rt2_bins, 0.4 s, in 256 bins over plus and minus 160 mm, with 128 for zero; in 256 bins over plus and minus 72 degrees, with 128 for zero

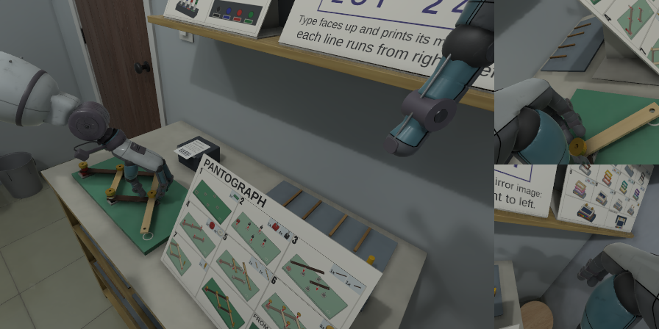R 590 -99 522, 0 -1 -100, 87 -50 0, 119, tips 21 -14 152, 30 130 154, 6 130 155. L 457 506 68, -1 0 -100, -90 43 0, 28, tips 21 -34 153, 34 -82 155, 9 -82 154. Base. Camera 334 -136 609, 48 66 -58, 83 -56 6

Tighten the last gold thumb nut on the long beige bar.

0 128 128 128 128 128 128 0 128 128 128 128 128 128 128 128 128 128 127 128 128 129 159 195 128 128 128 128 128 128 128 128 128 128 128 128
